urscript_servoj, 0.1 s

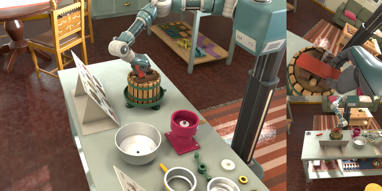R joints 94 28 -121 61 -60 107 32, 545 -236 239, -11 -19 -98, -99 1 11, 23, tips 15 28 124, 24 66 126, 6 66 125, -10 43 56, -22 42 51. Torso joints 766. Base. Camera 1007 875 980, -32 -74 -60, -92 39 1
servoj([1.6327, 0.4800, -2.1200, 1.0635, -1.0477, 1.8754, 0.5569])
rq_move(195)
set_thumb([0.015, 0.028, 0.124])
set_index([0.024, 0.066, 0.126])
set_middle([0.006, 0.066, 0.125])
set_ring([-0.010, 0.043, 0.056])
set_little([-0.022, 0.042, 0.051])
set_torso([0.766])
set_base([0.000, 0.000, 0.0000])

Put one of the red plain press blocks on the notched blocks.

servoj([1.6313, 0.4822, -2.1202, 1.0722, -1.0491, 1.8708, 0.5619])
rq_move(234)
set_thumb([0.018, 0.051, 0.116])
set_index([0.022, 0.053, 0.122])
set_middle([0.006, 0.055, 0.121])
set_little([-0.021, 0.041, 0.052])
set_base([0.000, 0.000, 0.0001])
